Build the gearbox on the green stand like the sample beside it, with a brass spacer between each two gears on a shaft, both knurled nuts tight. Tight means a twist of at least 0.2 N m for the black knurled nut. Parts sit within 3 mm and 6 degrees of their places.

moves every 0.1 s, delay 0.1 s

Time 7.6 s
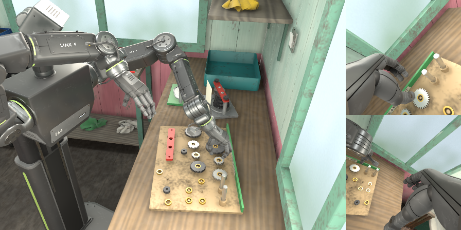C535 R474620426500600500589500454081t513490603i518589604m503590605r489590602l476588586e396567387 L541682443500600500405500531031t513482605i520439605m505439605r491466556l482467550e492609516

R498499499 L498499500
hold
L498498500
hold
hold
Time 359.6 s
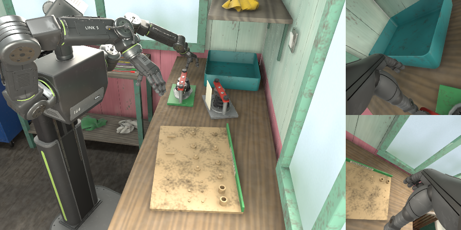C535 R480620458500600500588500453081t513490603i518589604m503590605r489590602l476588586e401567419 L528693648500600500424500434075t508502605i520415605m505414605r492466556l482467550e443618618

Lt506507499
Lt506507499
Lt506507498
Lt505507498
Lt504508498
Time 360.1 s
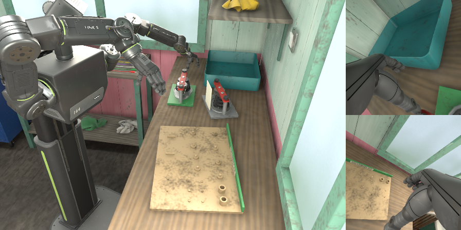C535 R480620458500600500588500453081t513490603i518589604m503590605r489590602l476588586e401567419 L529693648500600500424500435077t512504605i520415605m505414605r492466556l482467550e443619618

L500499495
L504499489t503509498
L503499483
L498499480t502509497
L490499484t500506498
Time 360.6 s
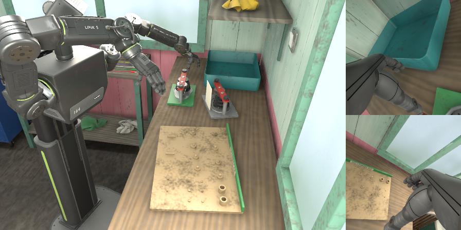C535 R480620458500600500588500453081t513490603i518589604m503590605r489590602l476588586e401567419 L530694646500600500424500435080t515507604i520415605m505414605r492466556l482467550e444619617

L483499492t497498501
L481499500t497495502
L481499506e486496502
L484499510t497496501
L488499513
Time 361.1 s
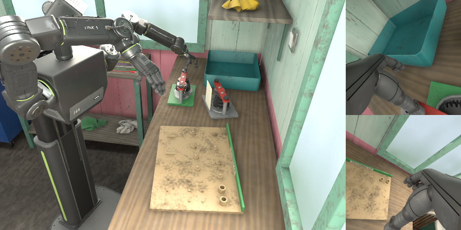C535 R480620458500600500588500453081t513490603i518589604m503590605r489590602l476588586e401567419 L525693643500600500425500434081t518509604i520415605m505414605r492466556l482467550e440616618

L492500515t490496501
L497500517
L503500516t487489503
L510500513t489484504
L516501506t495484504
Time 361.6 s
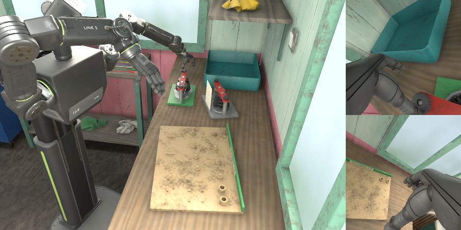C535 R480620457500600500588500453081t513490603i518589604m503590605r489590602l476588586e402566419 L522693648500600500425500434081t511515601i520415605m505414605r492466556l482467550e438616618

L517499498t500490502
L513498494t505501500
Lt506506500
hold
Lt504506499
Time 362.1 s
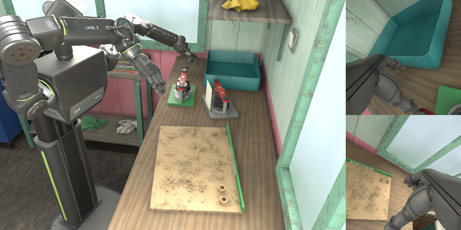C535 R480620457500600500588500453081t513490603i518589604m503590605r489590602l476588586e401567419 L528693648500600500424500434075t509502605i520415605m505414605r492466556l482467550e443619618

L499499499t503506499
Lt503506499
L500499496t503507498
L502498491t504507498
L504499486t504508498
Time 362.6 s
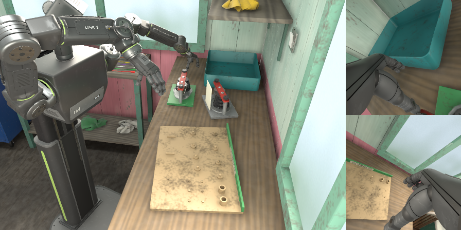C535 R480620458500600500588500453081t513490603i518589604m503590605r489590602l476588586e402567419 L529694648500600500424500435077t511503605i520415605m505414605r492466556l482467550e443619618

L500499482t504509498
L494499482
L486498488t501505498
L482498496t498498501
L481499503t497496501
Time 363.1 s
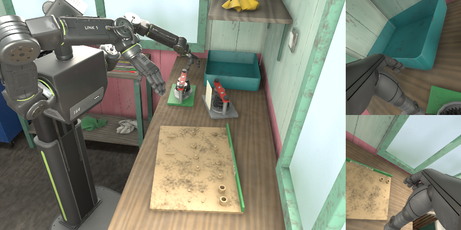C535 R480620457500600500588500453081t513490603i518589604m503590605r489590602l476588586e401566419 L528693643500600500425500434081t516512603i520415605m505414605r492466556l482467550e442618618

L483499508
L486500511t495497501
L490500514t492496501
L495499516t490494501
L501499517t489490503
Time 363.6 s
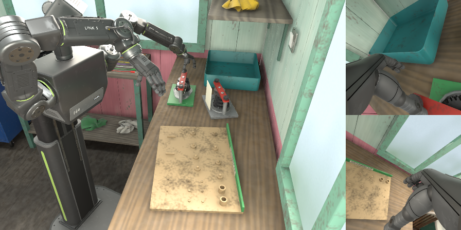C535 R480620457500600500588500453081t513490603i518589604m503590605r489590602l476588586e402566419 L523693644500600500425500434081t519514602i520415605m505414605r492466556l482467550e438616618

L508500515t490486504
L513501509t495485504
L516500501t500490503
L515498493t504500500
L513497487t505505499
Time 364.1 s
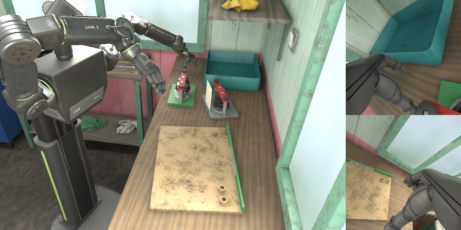C535 R481620458500600500588500453081t513490603i518589604m503590605r489590602l476588586e402567419 L526694650500600500425500434075t507501605i520415605m505414605r492466556l482467550e441618618

L510498483t505506499
L504499481t505507499
L496499482t505507499
L487499488t503507498
L481499495t500502499
